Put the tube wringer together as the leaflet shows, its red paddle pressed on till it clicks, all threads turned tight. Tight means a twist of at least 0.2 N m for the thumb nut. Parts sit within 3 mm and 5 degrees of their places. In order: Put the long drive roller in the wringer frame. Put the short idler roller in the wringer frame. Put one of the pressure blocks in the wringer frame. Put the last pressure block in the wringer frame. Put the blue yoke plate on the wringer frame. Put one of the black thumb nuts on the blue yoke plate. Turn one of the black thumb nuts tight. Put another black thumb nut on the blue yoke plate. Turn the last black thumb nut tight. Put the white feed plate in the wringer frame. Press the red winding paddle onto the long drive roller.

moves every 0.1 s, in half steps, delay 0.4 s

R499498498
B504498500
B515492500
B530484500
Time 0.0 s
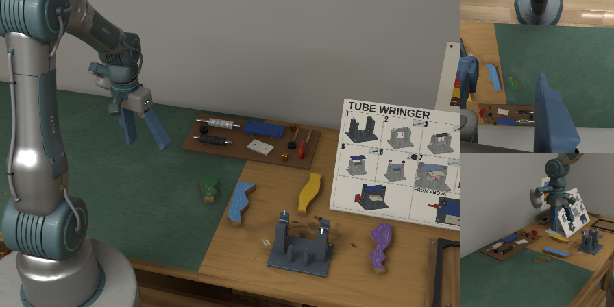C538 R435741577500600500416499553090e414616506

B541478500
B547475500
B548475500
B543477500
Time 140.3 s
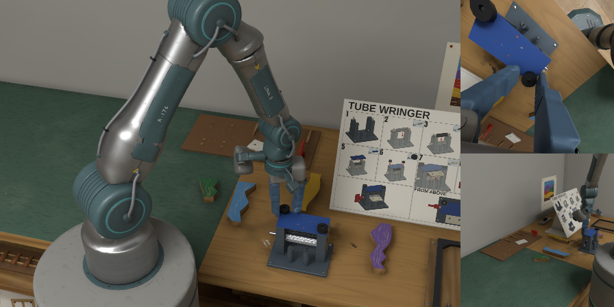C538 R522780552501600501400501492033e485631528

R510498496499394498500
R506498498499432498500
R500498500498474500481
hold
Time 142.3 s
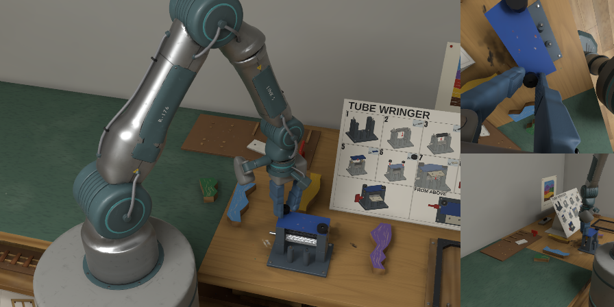C538 R523780551500600500407500464024e485631528

R504496509501614497500
R506496508500616497500
R509496505501616498500
R510496503501618498500
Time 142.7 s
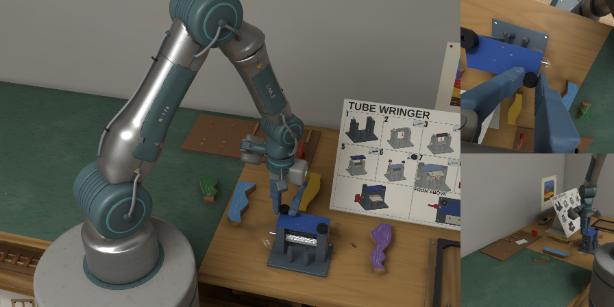C538 R523780553500600500410500544024e485632529

R510496501501618498500
R510496497500618498500
R509496494500618498500
R508496493499618498500
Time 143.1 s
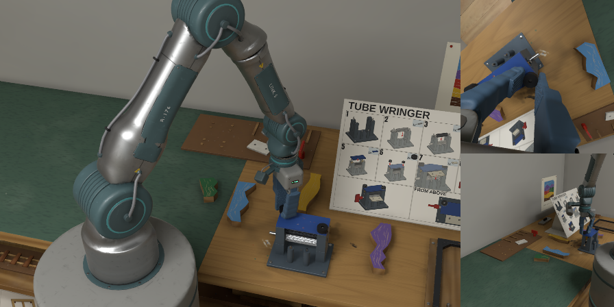C538 R525780555500600501473499596024e486632529

R506496491500620500500
R503496489500620500500
R501496487500618500500
R498496487500618500500
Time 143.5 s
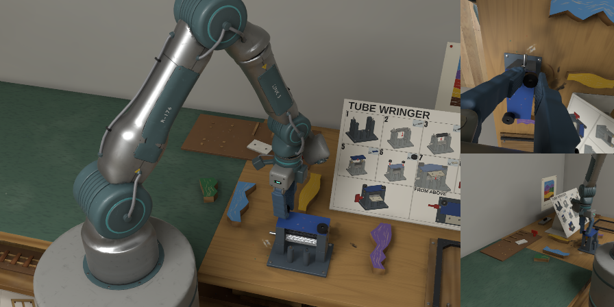C538 R528780554500600501556499583024e487633529

R495496487498618502500
R493496487500618502500
R492496490500610500500
R493496492498570501500
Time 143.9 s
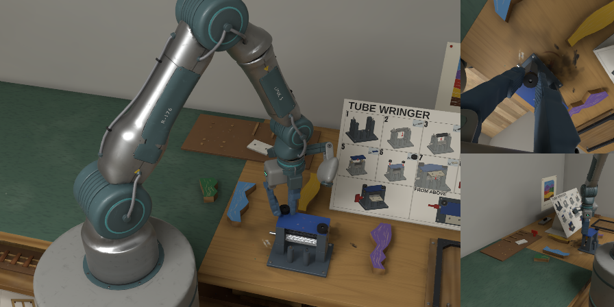C538 R529780552501600501599499511024e488633528

R495496497499528501500
hold
R499496499
R498496499500500500510
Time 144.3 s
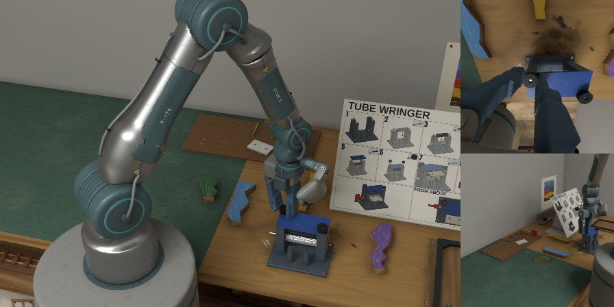C538 R528780550501600501575500433024e488632527

R498496499500500500509
hold
hold
R497498500500492500500
R500498503500452500500
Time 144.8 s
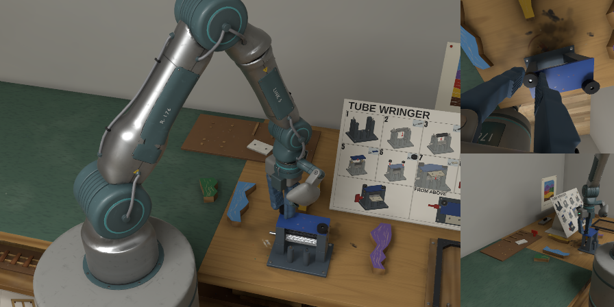C538 R528780550501600500566500425024e488632527

R506498505500410500500
R506498510500386500500
R503498514500382500500
R498498515500380500500
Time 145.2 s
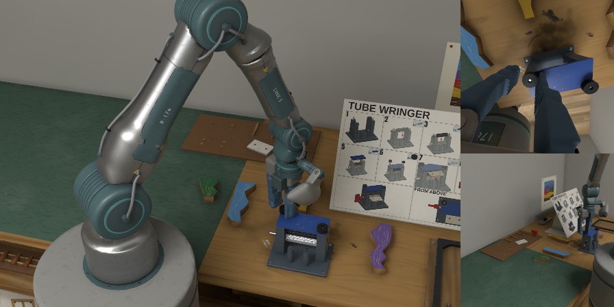C538 R528780550501600500567500426033e488632527

R493496515500380500500
R490496513500380500500
R489498511500380500500
R487498508501380498500
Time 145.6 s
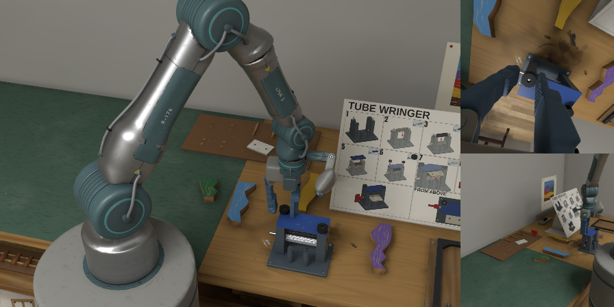C538 R530780552500600500600500491033e488633528

R484498507503382500500
R483496503501382502500
R484498502500382500500
R482498498500382500500
